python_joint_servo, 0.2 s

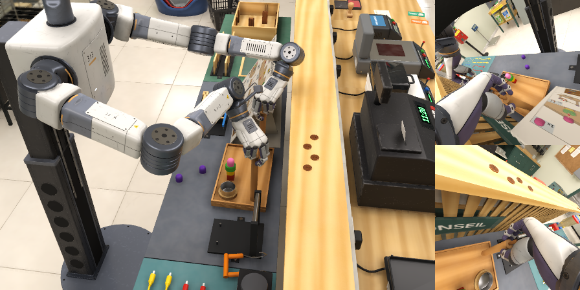R joints 75 16 -87 87 41 -102 110, 602 -63 1000, 0 0 -100, 74 -67 0, 19, tips 14 30 124, 24 63 125, 7 65 125, -10 42 58, -22 41 53. L joints 69 19 -54 44 91 -107 -107, 611 166 1001, 0 -1 -100, 65 76 0, 18, tips 16 -31 124, 24 -64 125, 5 -64 125, -10 -41 58, -22 -40 53. Torso joints 794. Camera 659 -1074 1887, -13 76 -64, 99 15 -2
right.servo_j([1.313, 0.280, -1.521, 1.523, 0.722, -1.781, 1.924])
right.gripper.move(0.019)
right.move_thumb(0.014, 0.030, 0.124)
right.move_index(0.024, 0.063, 0.125)
right.move_middle(0.007, 0.065, 0.125)
right.move_ring(-0.010, 0.042, 0.058)
right.move_little(-0.022, 0.041, 0.053)
left.servo_j([1.199, 0.325, -0.944, 0.764, 1.591, -1.860, -1.860])
left.gripper.move(0.018)
left.move_thumb(0.016, -0.031, 0.124)
left.move_index(0.024, -0.064, 0.125)
left.move_middle(0.005, -0.064, 0.125)
left.move_ring(-0.010, -0.041, 0.058)
left.move_little(-0.022, -0.040, 0.053)
torso.move(0.794)

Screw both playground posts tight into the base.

right.servo_j([1.313, 0.276, -1.522, 1.518, 0.725, -1.789, 1.925])
right.gripper.move(0.023)
right.move_thumb(0.014, 0.028, 0.124)
right.move_index(0.024, 0.065, 0.125)
right.move_middle(0.006, 0.067, 0.125)
left.servo_j([1.201, 0.323, -0.946, 0.761, 1.587, -1.860, -1.862])
left.gripper.move(0.021)
left.move_thumb(0.016, -0.030, 0.124)
left.move_index(0.024, -0.066, 0.125)
left.move_middle(0.006, -0.067, 0.125)
left.move_little(-0.021, -0.040, 0.052)
